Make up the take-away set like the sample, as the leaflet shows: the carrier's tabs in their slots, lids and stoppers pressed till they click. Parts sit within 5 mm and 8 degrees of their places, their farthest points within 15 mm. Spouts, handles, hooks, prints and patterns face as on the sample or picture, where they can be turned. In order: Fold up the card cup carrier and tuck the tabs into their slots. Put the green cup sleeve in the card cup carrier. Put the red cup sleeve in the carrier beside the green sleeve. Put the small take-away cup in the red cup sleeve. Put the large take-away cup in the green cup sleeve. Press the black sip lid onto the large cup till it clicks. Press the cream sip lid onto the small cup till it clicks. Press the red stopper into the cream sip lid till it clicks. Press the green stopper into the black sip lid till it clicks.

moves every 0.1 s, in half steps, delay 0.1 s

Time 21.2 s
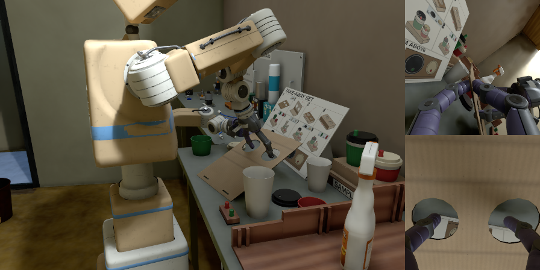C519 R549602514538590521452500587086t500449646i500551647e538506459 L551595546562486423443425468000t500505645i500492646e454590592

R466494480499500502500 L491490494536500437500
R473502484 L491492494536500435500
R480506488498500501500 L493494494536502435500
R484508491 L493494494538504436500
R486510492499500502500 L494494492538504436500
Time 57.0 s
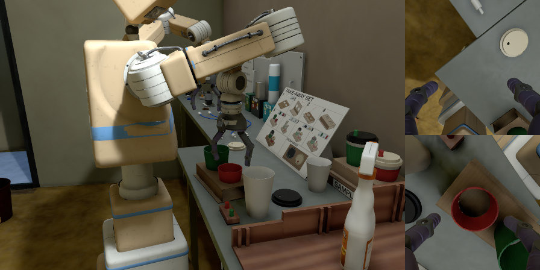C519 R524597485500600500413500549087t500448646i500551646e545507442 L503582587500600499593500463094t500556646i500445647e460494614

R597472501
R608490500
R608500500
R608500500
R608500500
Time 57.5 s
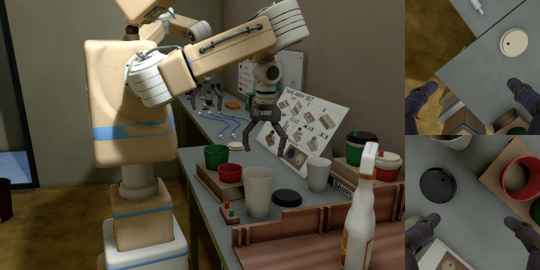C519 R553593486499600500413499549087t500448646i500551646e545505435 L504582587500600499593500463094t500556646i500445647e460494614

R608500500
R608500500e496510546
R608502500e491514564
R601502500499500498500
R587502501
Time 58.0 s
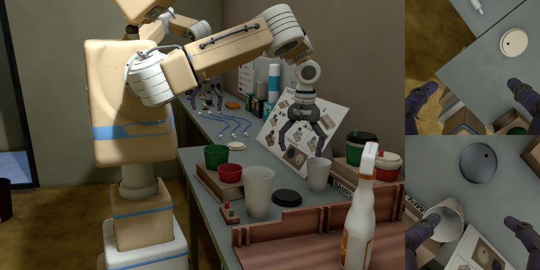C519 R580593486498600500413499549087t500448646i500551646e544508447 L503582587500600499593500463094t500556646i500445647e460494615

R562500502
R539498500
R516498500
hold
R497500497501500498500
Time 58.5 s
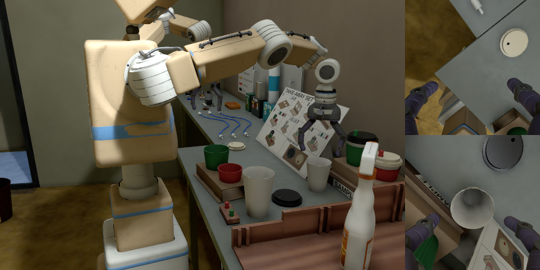C519 R590593487499600499413500549087t500448646i500551646e542514458 L503582587500600499593500463094t500556646i500445647e460494615

hold
hold
hold
hold
R493498494
R491498494
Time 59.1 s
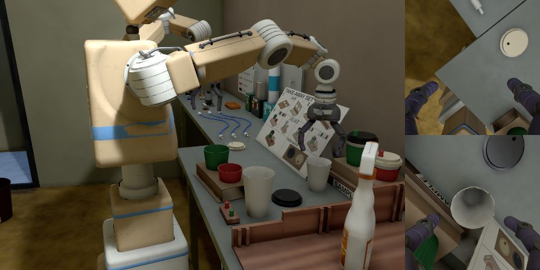C519 R590594487500600500413500549087t500448646i500551646e542514457 L503582587500600499593500463094t500556646i500445647e460494615

hold
hold
hold
R497508495
R495520495
R495536495
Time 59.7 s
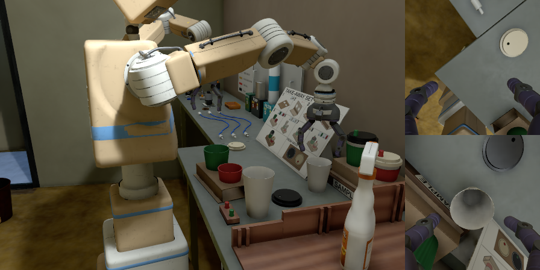C519 R590595487500600500413500549087t500448646i500551646e542515456 L503582587500600499593500463094t500556646i500445647e460494615

R495544495t500507500i500493500
R497538495t500513500i500487500
R497526497
Ri500495500
R495502497t500494500i500499500
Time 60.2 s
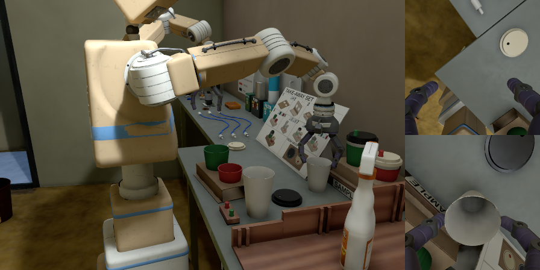C519 R590604486500600500413500549069t500458646i500543646e543520456 L504582587500600499593500463094t500556646i500445647e460494615

Ri500499500
Rt500497500i500495500
Rt500501500
hold
R497496497t500500499i500499500
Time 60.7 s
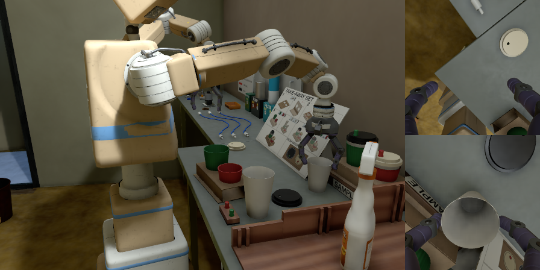C519 R590604486500600500413500549070t500454646i500540646e544520456 L503582587500600499593500463094t500556646i500445647e460494615

R495486497t500501500i500498500
R491472495
R469458494t500502500
R443450495
R417448494
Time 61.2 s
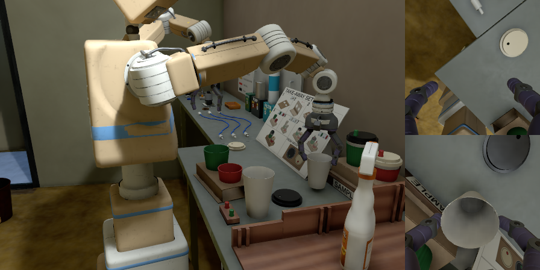C519 R587598486500600500413500549069t500454646i500539647e544512450 L504582587500600499593500463094t500556646i500445647e460494615

R398450493i500498500e501446434
R390454493e494448445
R389456495e488450461
R391458496e483450473
R388458495e481456476
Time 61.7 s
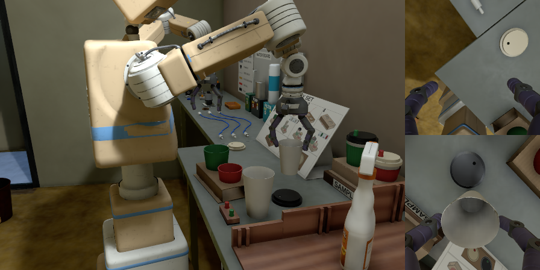C519 R561586486502600500413501548069t500454646i500539647e543498436 L503582587500600499593500463094t500556646i500445647e460494615

R390458493e484466483
R390456493e484470490
R391458496e483470495
R391464496e483472502
R402488494
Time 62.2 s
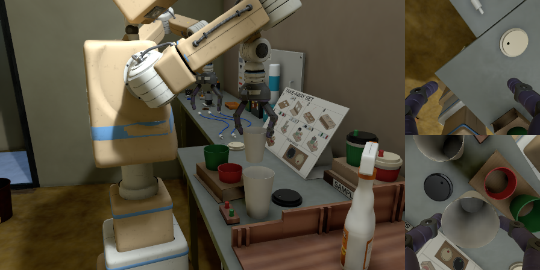C519 R534576485502600500413501549069t500454646i500539647e538489433 L503582587500600499593500463094t500556646i500445647e460494614

R421516495
R451532497
R478530498
R494518498
hold
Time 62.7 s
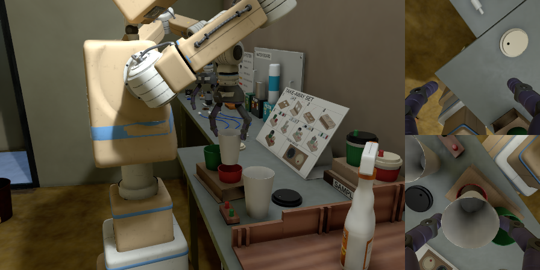C519 R521580485500600499413501549069t500454646i500539647e539491437 L504582587500600499593500463094t500556646i500445647e460494614

hold
hold
hold
hold
R501498498
hold
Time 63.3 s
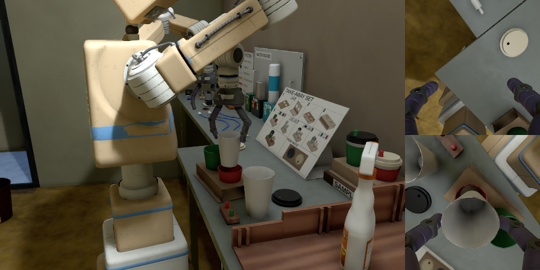C519 R521581485500600500413500549069t500454646i500539647e539492437 L503582587500600499593500463094t500556646i500445647e460494614

R501498498
hold
hold
R496508499501500498500
R496524499
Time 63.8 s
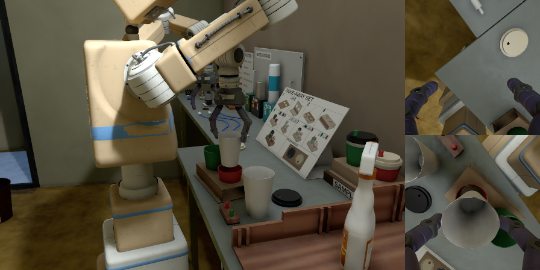C519 R521581485500600500413501549069t500454646i500539647e539492438 L503582587500600499593500463094t500556646i500445647e460494614

R497546497501500498500
R499560498501500498500
R499566498501500498500
R499566498e514542525
R499552498e509534519
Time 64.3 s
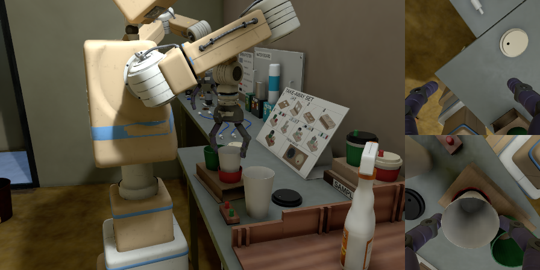C519 R521597485501600499413502549069t500454646i500539647e543502444 L504582587500600499593500463094t500556646i500445647e460494614

R499534498
R497522497
R499516498
R499510498t500501500i500499500
Rt500499500i500501500
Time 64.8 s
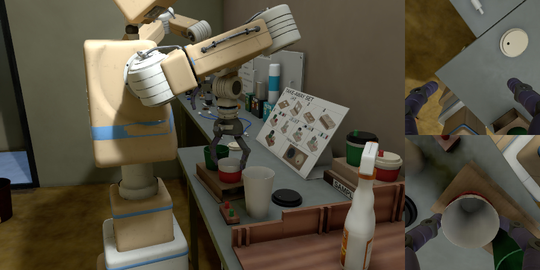C519 R521603485502600500413502549069t500454646i500539647e544507446 L503582587500600499593500463094t500556646i500445647e460494615

Rt500496500i500504500
R499498498t500494500i500506500
Ri500509500
Rt500499500
hold
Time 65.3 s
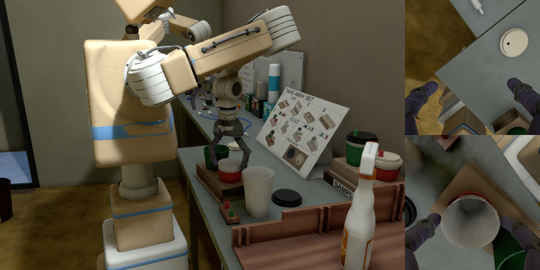C519 R521604485502600500413502549082t500449646i500547647e544507446 L503582587500600499593500463094t500556646i500445647e460494615

R499496498
R499486498
R499470496t500495500i500506500
R503444490t500494500i500507500
R508424477
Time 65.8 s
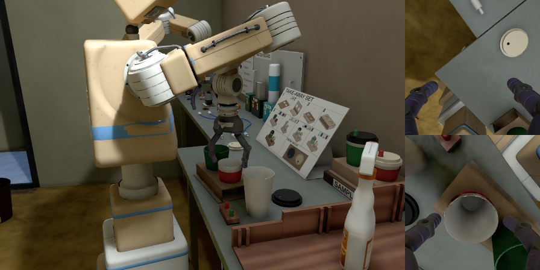C519 R521598484502600500413502549091t500446646i500553647e543503443 L503582587500600499593500463094t500556646i500445647e460494614

R524428450
R539448424499500502500
R550472406
R552488400499500502500e494504382
R549496403e486506391
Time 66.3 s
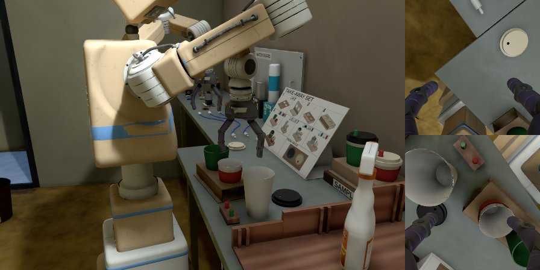C519 R532587465501600500413500549095t500444646i500556647e542497416 L504582587500600499593500463094t500556646i500445647e460494615

R541496418499500502500e476498411
R531496440e481498441
R521496462e488500466
R509498482
R502498494
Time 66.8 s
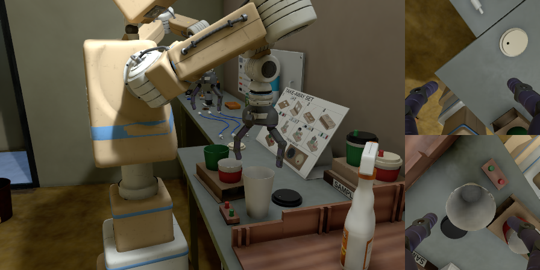C519 R539586452499600501413499549095t500444646i500556647e538497401 L504582587500600499593500463094t500556646i500445647e460494615

hold
hold
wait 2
R498496501
hold
hold
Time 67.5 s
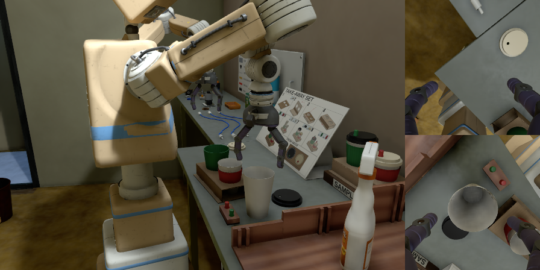C519 R539586452500600500413500549095t500444646i500556647e538497401 L504582587500600499593500463094t500556646i500445647e460494614

hold
R496508499
R496522499
R496536499
R498542499t500508500i500494500
R497536497t500513500i500488500
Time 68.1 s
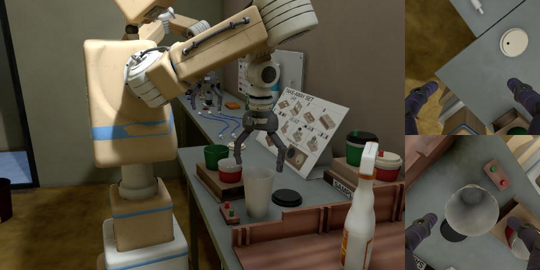C519 R539592452500600500413500549095t500444646i500555647e541501403 L504582587500600499593500463094t500556646i500445647e460494614

R497526497i500488500
R498512499t500498500i500499500
Rt500496500
Ri500502500
Rt500501500i500499500
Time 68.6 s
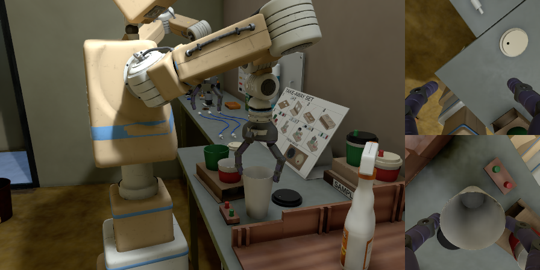C519 R539597452500600500413500549083t500450646i500549647e542504404 L504582587500600499593500463094t500556646i500445647e460494614

Rt500503500i500498500
Rt500506500i500495500
Ri500495500
R496496499t500499500i500499500
R496486499500498500500t500499500i500498500
R498472499500494500500
R498446499500488500500t500501500
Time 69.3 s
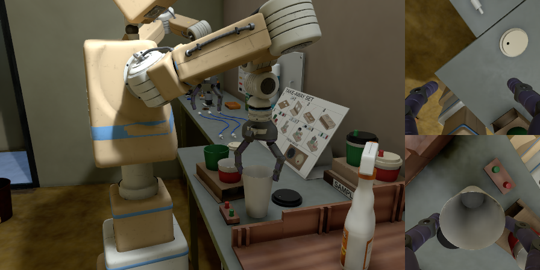C519 R538595452500600500412500548080t500451646i500547647e542503403 L504582587500600499593500463094t500556646i500445647e460494614

R498424501500484500500i500498500
R496406514500478500500e468442502
R494404529498472499500
R489412555498468499500
R487430577500466500500
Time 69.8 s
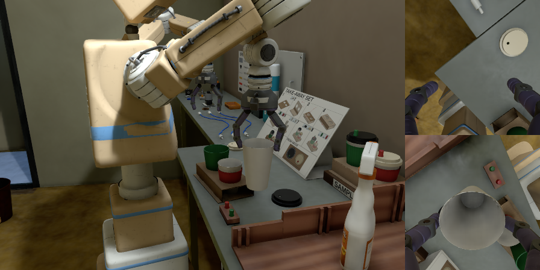C519 R538573458500600500404501528079t500451646i500547647e534489405 L503582587500600500593500463094t500556646i500445647e460494614

R485454593500468500500
R481474601500470500500
R472484604500470500500e493480604
R463486600502470501500e484482597
R451484597502470501500
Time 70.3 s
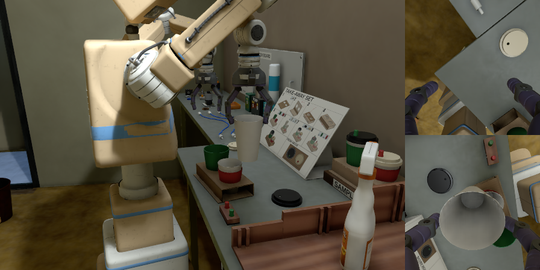C519 R532566483500600499400500500079t500451646i500547647e532482430 L504582587500600499593500463094t500556646i500445647e460494614

R445484591502470501500
R436484584502470501500
R430486576502470501500
R432494567502472501500
R442504553502474501500
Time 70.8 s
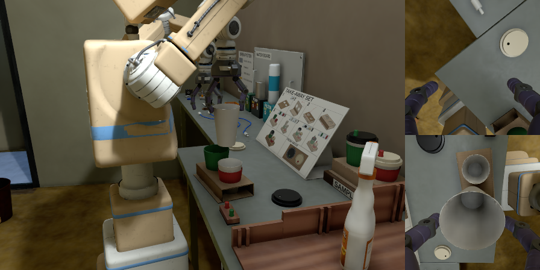C519 R516563505500600499403500474079t500451646i500547647e524479451 L503582587500600499593500463094t500556646i500445647e460494614

R465514530502482501500
R483520510502488501500
R496516499
hold
hold
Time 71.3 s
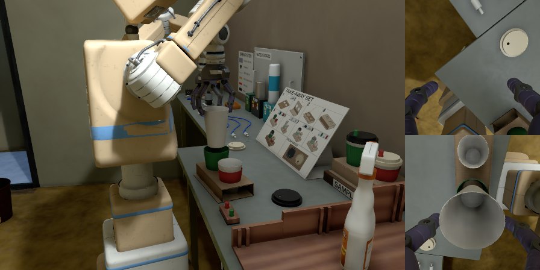C519 R512567509500600500407500464079t500451646i500547647e523481456 L504582587500600499593500463094t500556646i500445647e460494614

hold
hold
hold
R500498494
hold
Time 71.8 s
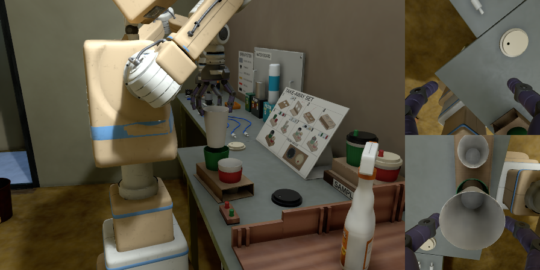C519 R512567509500600500407500465079t500451646i500547647e523481456 L503582587500600499593500463094t500556646i500445647e460494614

hold
hold
R499508498
R499522498
R497542497502500499500
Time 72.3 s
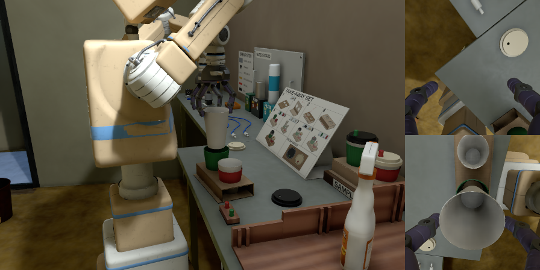C519 R512569509500600500407500464079t500451646i500547647e524482457 L503582587500600499593500463094t500556646i500445647e460494614

R499558498e516528517
R499568498
R499570498
R497568497
R497564495
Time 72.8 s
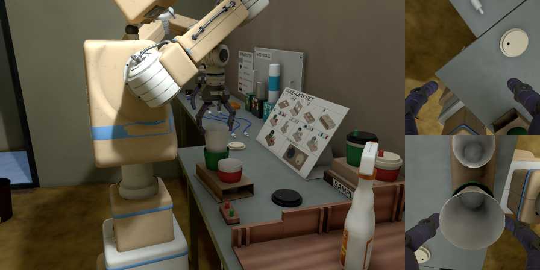C519 R512586509500600501407501465079t500451646i500547647e528491462 L503582587500600499593500463094t500556646i500445647e460494614

R497550495
R499534498
R499522498
R499516498
R499510498i500499500
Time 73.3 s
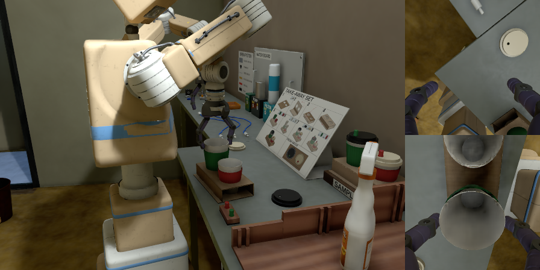C519 R512596509500600501407501464079t500451646i500547647e531498465 L503582587500600499593500463094t500556646i500445647e460494614

Rt500499500i500501500
Rt500496500i500504500
Rt500494500i500506500
Ri500506500
hold
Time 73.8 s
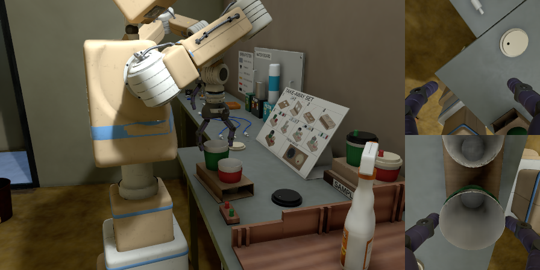C519 R512596509500600501407501464089t500446646i500552647e531498465 L503582587500600499593500463094t500556646i500445647e460494614

hold
R499486498
R501470496t500502500i500499500
R514452487
R530444473
R556466455e518474443
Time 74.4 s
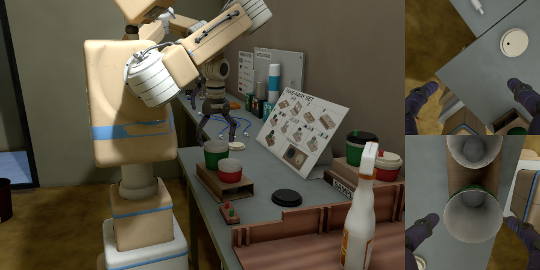C519 R514590508501600501406501465089t500447646i500553647e531493460 L503582587500600499593500463094t500556646i500445647e460494614

R576496440
R587514432
R587518430498500499500
R587518430
R587518432
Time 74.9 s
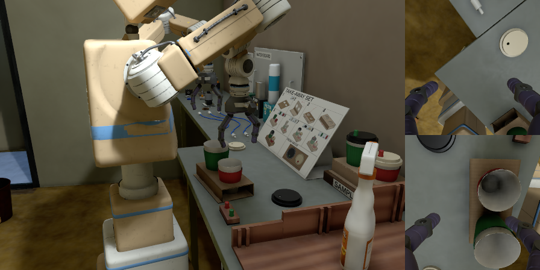C519 R534590492500600501407500464089t500448646i500553647e539494442 L504582587500600499593500463094t500556646i500445647e460494615

R587518430
R587520430e514516448
R582532435e515524459
R576544440e522546463
R558562455e529568477
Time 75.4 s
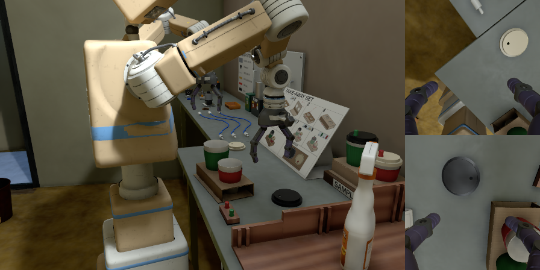C519 R556597476500600501407500465089t500448646i500553647e544500428 L503582587500600499593500463094t500556646i500445647e460494615

R535572470498500499500e526570488
R514558485e518556503
R503540495
R498516499
R498504499
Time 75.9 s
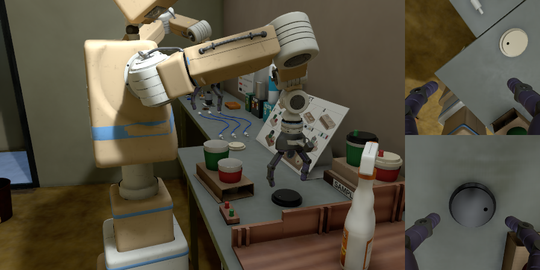C519 R563611470499600500407499464089t500448646i500553647e548512426 L504582587500600499593500463094t500556646i500445647e460494615

hold
hold
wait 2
R496496501
hold
hold
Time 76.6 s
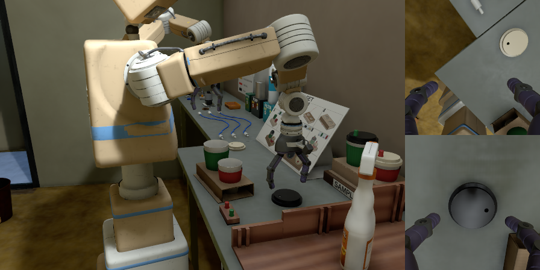C519 R563612471500600500407500464089t500448646i500553647e549512427 L504582587500600499593500463094t500556646i500445647e460494615

hold
R498506499
R499518498
R497532497
R499540498t500505500i500494500
R497536497t500511500i500488500
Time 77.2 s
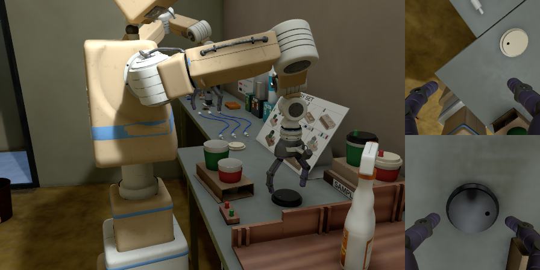C519 R563618470500600500407500464087t500448646i500552647e549516428 L504582587500600499593500463094t500556646i500445647e460494615

R499524498i500488500
Rt500507500i500495500
R498502499t500494500
Rt500497500i500493500
hold
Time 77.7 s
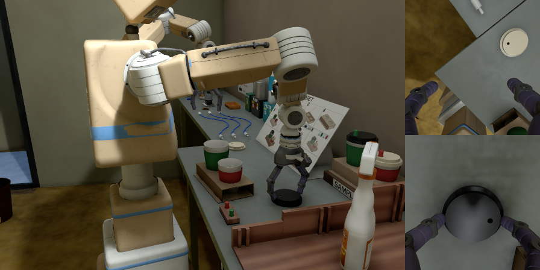C519 R563621470500600500407500464075t500452646i500544647e550519428 L503582587500600499593500463094t500556646i500445647e460494615

Rt500503500i500492500
Rt500505500
R497494497t500506500
R499484498
R498468499i500494500
R493442502i500493499
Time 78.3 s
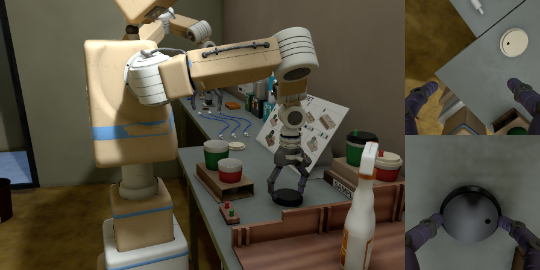C519 R563619470500600500407500464073t500453646i500542647e550517427 L504582587500600499593500463094t500556646i500445647e460494615

R488418507500498500500
R476402519e482436504
R463398531500498500500
R446408546
R435426557499498502500
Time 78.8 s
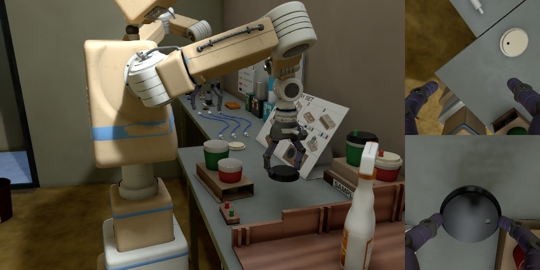C519 R559600474501600500407501463072t500453646i500541646e546505427 L503582587500600499593500463094t500556646i500445647e460494615

R424442567499496502500
R419458571
R416466573
R414470572499498502500e472480575
R414472572e465480576
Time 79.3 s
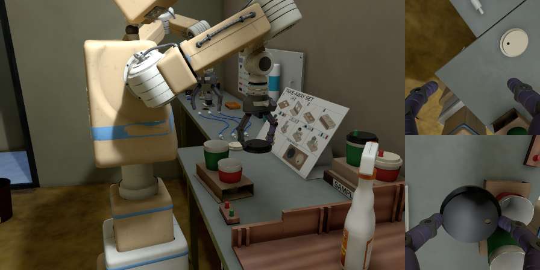C519 R538586493500600500408500462072t500453646i500541646e539495444 L503582587500600499593500463094t500556646i500445647e460494614

R414474574502498501500
R420482567502498501500
R433490557
R455506536
R479518517
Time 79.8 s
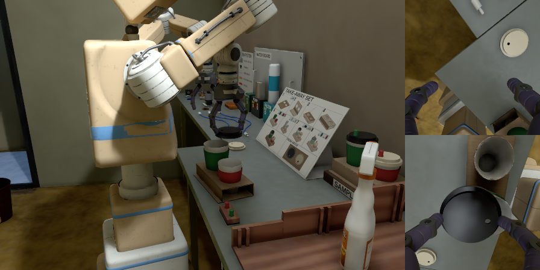C519 R519581511500600500408500460072t500453646i500541646e531494461 L503582587500600499593500463094t500556646i500445647e460494614

R496516501
R499506498
R499498498500498500500
hold
hold
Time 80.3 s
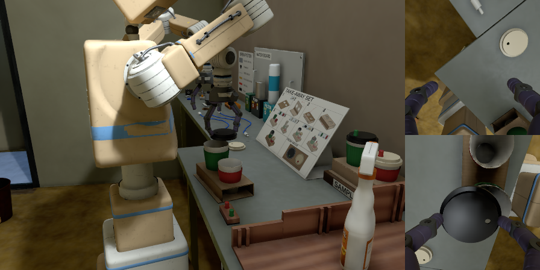C519 R517584512500600500409500459072t500453646i500541646e531495463 L503582587500600499593500463094t500556646i500445647e460494614

R499498496
hold
R491500494
R480502488502502501500
R472508482
